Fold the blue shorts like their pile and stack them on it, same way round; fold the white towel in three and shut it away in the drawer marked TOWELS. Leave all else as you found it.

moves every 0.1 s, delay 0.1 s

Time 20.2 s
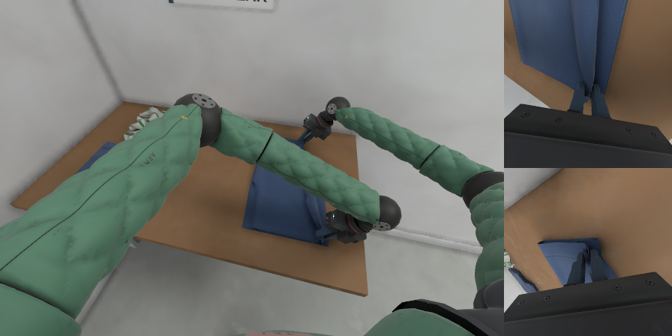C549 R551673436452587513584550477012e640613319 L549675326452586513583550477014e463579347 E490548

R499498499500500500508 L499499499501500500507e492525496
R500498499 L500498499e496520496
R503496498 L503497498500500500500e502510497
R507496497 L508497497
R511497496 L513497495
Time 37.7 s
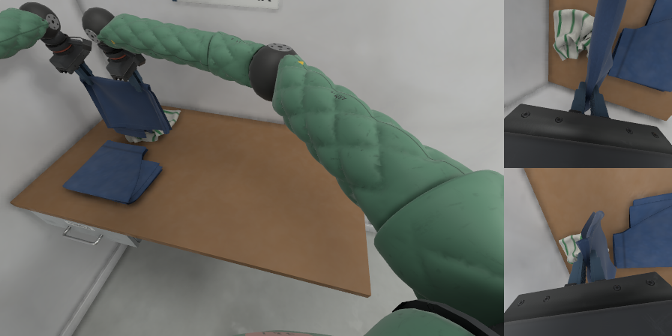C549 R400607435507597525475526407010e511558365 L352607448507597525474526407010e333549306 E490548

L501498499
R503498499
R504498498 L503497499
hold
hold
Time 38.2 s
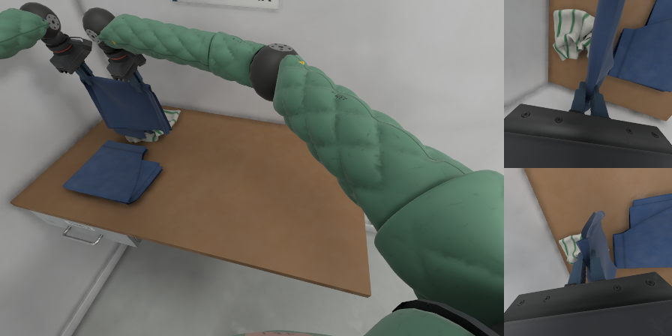C549 R401607435507597525475526407010e512558365 L352607448507597525474526407010e333549307 E490548

hold
hold
hold
hold
L502497499
hold
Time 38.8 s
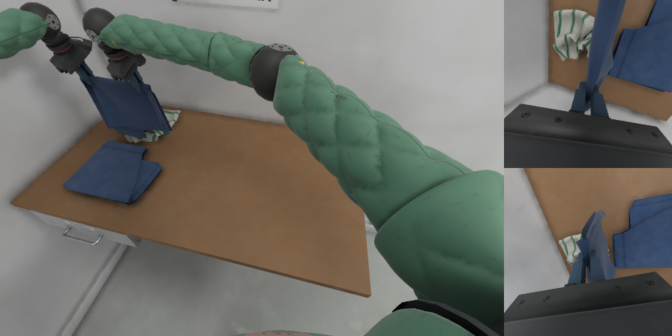C549 R401607435507597525475526407010e512558365 L352607448507597525474526407010e333549307 E490548

hold
hold
hold
hold
hold
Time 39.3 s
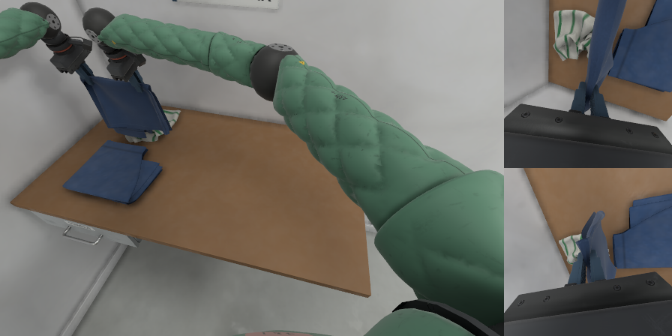C549 R401607435507597525475526407010e512558365 L352607448507597525474526407010e333549307 E490548

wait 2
R502499497501500500500 L501499497
R501501495 L501500495501500500500
R500503492501500500500 L500503492
R499505489502500500500 L498504489502500500500
R498507487 L498506488502500500500
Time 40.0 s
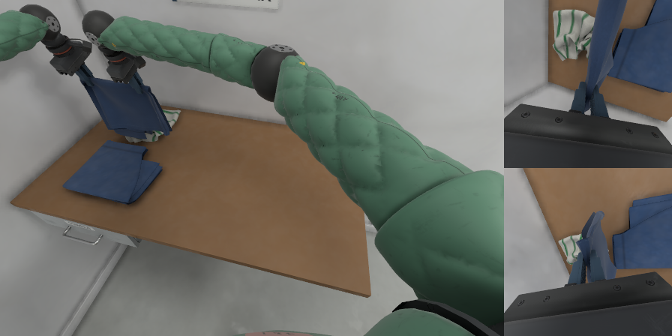C549 R400609433507596526475527407010e513560365 L352609446507596526474527407010e331550303 E490548

R498508487502500499500 L498508487503500499500e497509497
R498510485503500499500 L498511485503500499500e496508496
R498514483504500499500 L497514483503500499500e494511491
R497518481504500499500 L497518481504500499500
R497521479504500499500 L496521478505500499500
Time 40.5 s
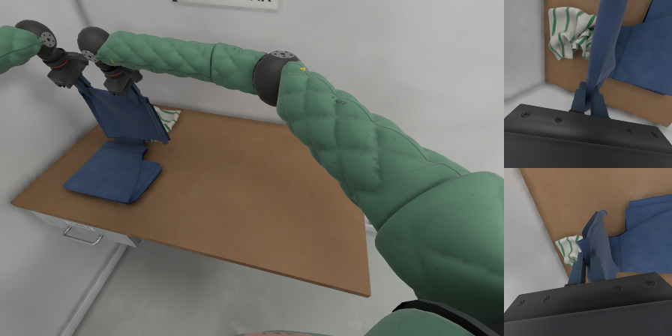C549 R398615427508595531475532408010e514562365 L350615440508595530475531408010e325552297 E490548

R496521477505500499500 L495520477505500499500
R496519477505500499500 L496518478505500499500
R496515479505500499500 L497516479505500499500
R497513480505500499500e488516493 L497513479505500498500
R497511480505500499500e487515493 L496511479505500498500
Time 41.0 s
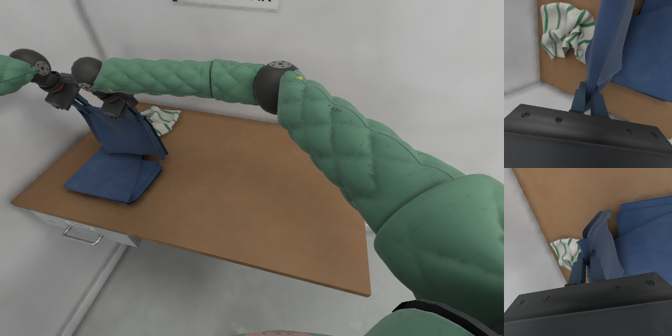C549 R395627415511591540476541412010e514569365 L347627428510591540476541412010e316558281 E490548

R496512478505500498500e484510493 L496510479506500499500
R496511479506500498500 L496511480506500499500
R496511479506500499500 L496511480506500498500
R496514479506500499500 L496513479506500498500
R496516479505500498500 L496516478506500499500
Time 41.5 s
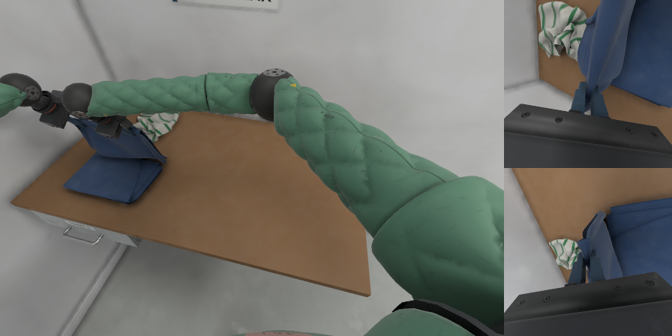C549 R393634405513586549477551417010e511572364 L344634418513586549477551417010e310562267 E490548

R497518478506500498500 L496518478506500499500
R496520477507500499500 L496520478506500498500e495507482
R496521477507500498500 L496520478507501498500
R496521478506501498500 L496520478507501498500
R496519479506501499500 L496519478506500499500
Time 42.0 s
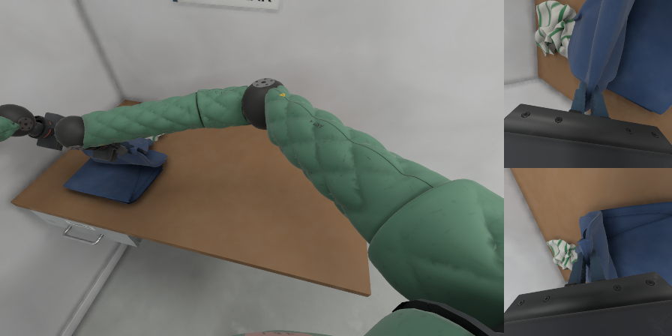C549 R390645394516580559479561423010e506577361 L341645407516580558479560423010e306565254 E490548

R496519479506500499500 L496519480506500499500
R497517481506500498500 L497517481506500498500
R498517481506500498500 L497517480506500498500
R497516481506500499500 L496516481506500499500
R497515482506500499500 L497515482506500499500
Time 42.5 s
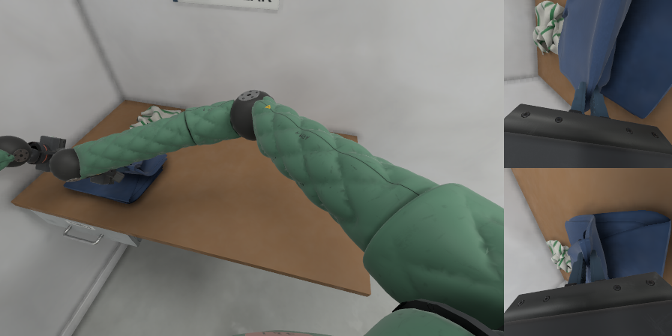C549 R387655384518572567481569430010e499582357 L338655397518572567481569430010e304568244 E490548

R497515483505500498500 L497514482506500499500
R497513484505500499500 L498513483505500499500
R498512485505500499500 L499512485505500499500
R498510486504500499500 L499511487504500499500
R499509488503500499500 L500509488504500499500
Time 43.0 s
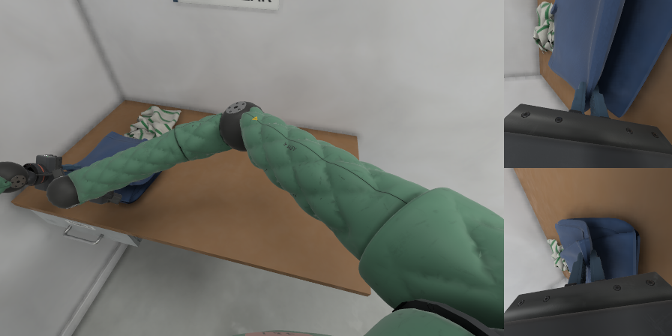C549 R385663376520565573483576437009e493586353 L336663389520565573482576437010e303569237 E490548

R499508490503500499500 L501508489503500499500
R500506492503500500500 L502506491
R500503494502500500500 L503503493502500500500
R501501496 L504502495
L504501496
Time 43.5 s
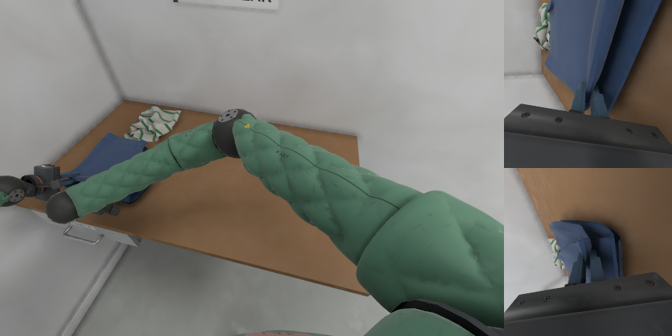C549 R384667373520561576484579441009e490588351 L335667386521561576484579441010e303570235 E490548

hold
hold
hold
R500499496 L504499495
R500498493 L503498492
R500497491 L503497490
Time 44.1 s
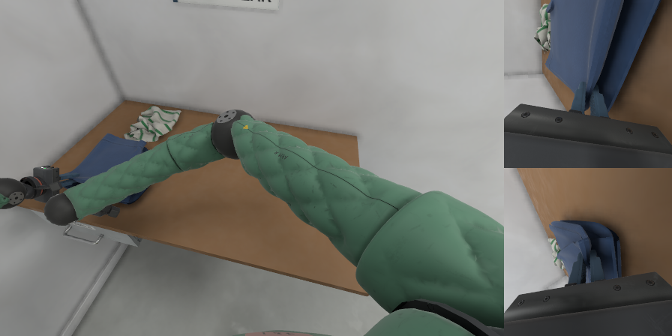C549 R383667371521561576484579441009e489588350 L334667384521561576483579441010e302570234 E490548

R500496492500500500510 L503497491
R501496495 L504497494
R502497498500500500509 L505497497499500500511
R502498500 L505496500
R502497502499500500512 L505495502500499500522
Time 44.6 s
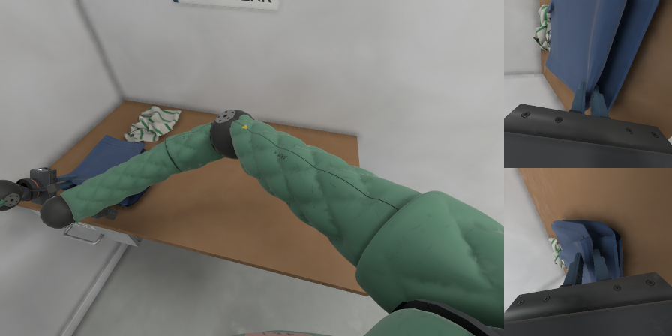C549 R383666369520561577484579441021e489588351 L334666383522562576484579441021e302569233 E490548

R503494503e498505497 L505494503
R502494502 L505495502
R501493500 L504493499
R500492494 L502492493
R499490487 L501490487
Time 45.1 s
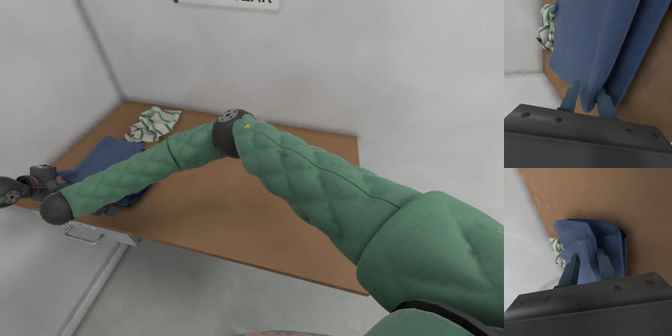C549 R383664369521562576484579440032e490588351 L334664383521562576484579441032e302568231 E490548

R498489483 L500489482
R497489481 L500489479
R496489480 L499489479
R496489481e484492492 L500489482
R497489483500501500503e482484493 L500489484500500500503
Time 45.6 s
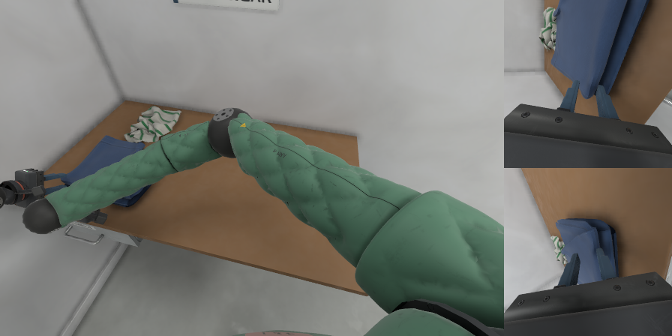C549 R381660361520561576484579441032e488587350 L332659375521561576484579441032e301564224 E490548

R497486486e485485494 L500486486
R498484488499500501506 L501484487499500501503
R499480488497500501500 L501480488497500501500
R500479489496500501504 L502478489496500501504
R499478490496500501500 L500477490496500501500
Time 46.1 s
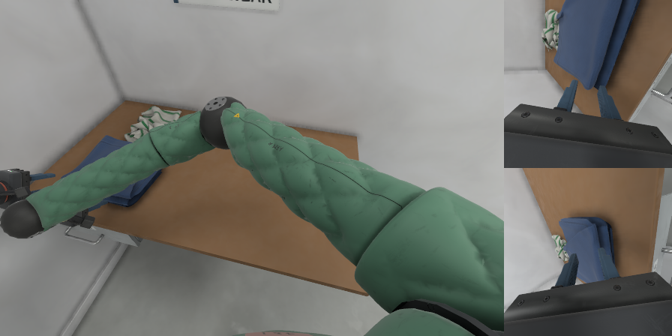C549 R379651354520564574483577438042e485579351 L330651368520564574483577438042e301559214 E490548

R499479491495500501503 L501479490495500502503
R499481492494500501500 L501481492495500502500
R501484494494500501500 L501484495495500501500
R505487497495498500500 L503487497494498500500
R510489500495496499503 L505489498493496499503
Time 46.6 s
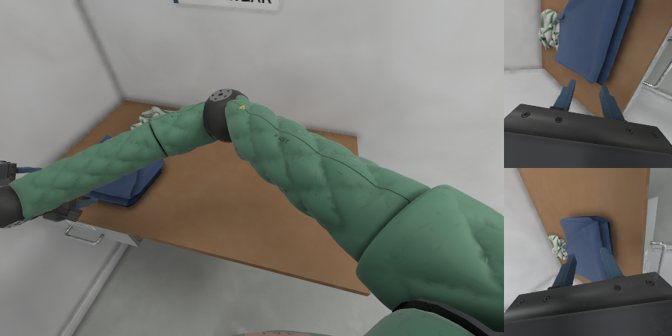C549 R379643351518571568482570431045e486576352 L329643364518570569482571432045e301557210 E490548

R519489500493494499500 L507489499493494499500
R528490501491494498500 L510489500492493498500
R536491501491493498500e532487519 L513490499491493498500
R541491501490492498504e537479521 L515491499490492498503
R547491501489491497500e543483521 L515491498489491498500
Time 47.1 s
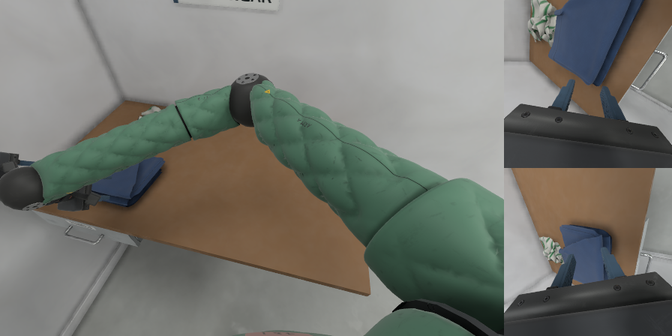C549 R392638351513579559493560421052e500571360 L334638364513580559492560421051e301556212 E490548

R551492501488491497500 L516491498488490497500
R552493502488491497500 L517493499488491497500
R554493502488491497503 L518493499488491497504
R553494501489491497500 L518493499489491498500e500502527
R552494501489491497500 L517493499489491498500e500501526
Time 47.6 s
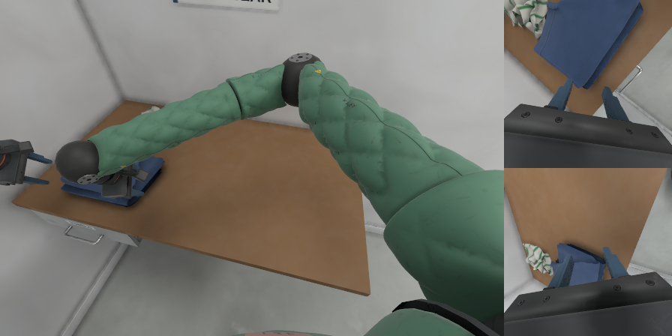C549 R420634352507591542511541409055e534565371 L342634363508591541511540409055e300558222 E490548

R550495501489492497500 L516494498490492498500
R545496501490493497503 L515495498491493498503
R539496501492494498500 L513495498492494498500
R532496500494495498500 L511496499494495499500
R524497500496497498500 L508497499496496499500
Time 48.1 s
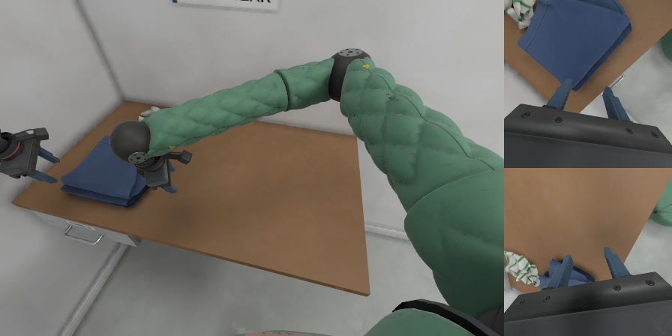C549 R442632352506596528524525406058e558564373 L349632363506596528524525406058e300558231 E490548

R515498500497498499500 L505497499497498499500
R508498499
R503499499499500500503
R501499499
hold
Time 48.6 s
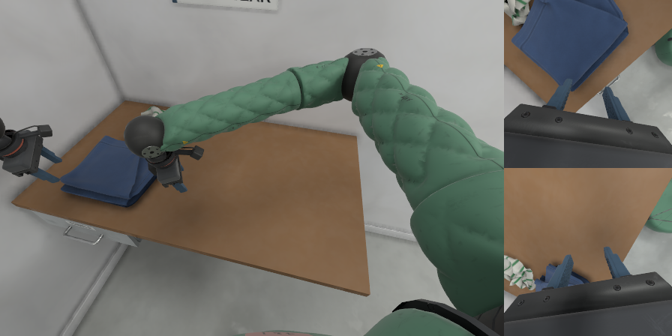C549 R446632352507597525526522406061e563564373 L350632362507597525526522406058e300558232 E490548

hold
hold
L502498499
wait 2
R501499500
hold
R501499499
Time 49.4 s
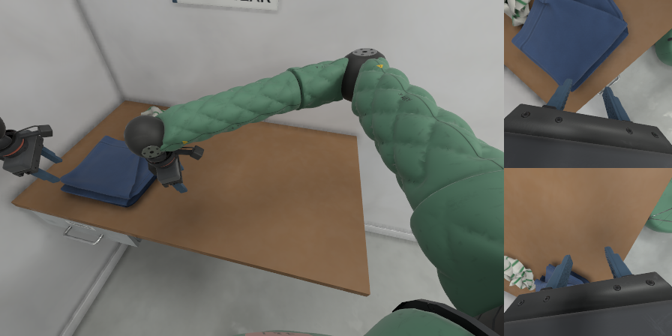C549 R446632352507597525526522406061e563564373 L350632362507597525526523406058e300558232 E490548

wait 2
R502499501501499500500 L503498501500499500500
R502499504501499499497 L505499504500498500500
R503499508500498499500 L507499508500497499500
R504500512500496499500 L510499512500497499500
R506500516500495499500 L514500516500496499500
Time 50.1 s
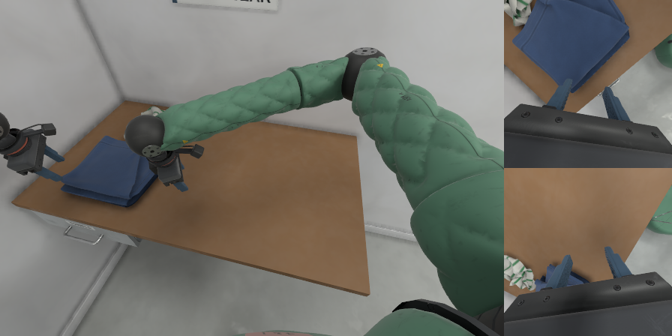C549 R446633355507596525529522407058e564563373 L352632365507597525529522407058e301559236 E490548

R507500519500495499500 L517501519500494498500
R508501523500494498500 L518501522500493498500
R508501526500492497500 L521501525500493498500
R508501528500491497500 L523501528500492498500e509504541
R509502530500491498500 L524501531501491497497e511505543
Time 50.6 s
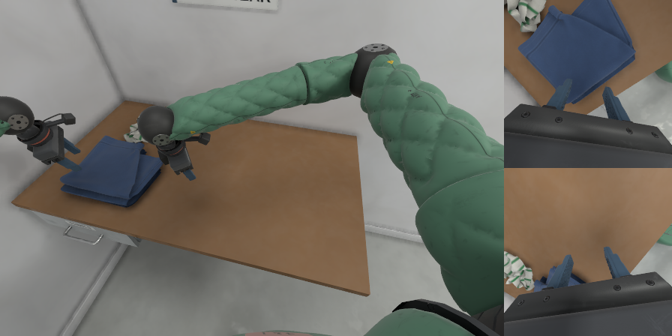C549 R449634365508596526539521410058e568561372 L360634376508596526539521410058e303562248 E490548

R510503533500491498500 L527501534501490497500
R511503535500490497497 L528502535500490497500
R510502537501489496500 L529502537500489497500
R511502539501489496500 L530502539501489496500
R511502540500489497500 L531503539501489496500
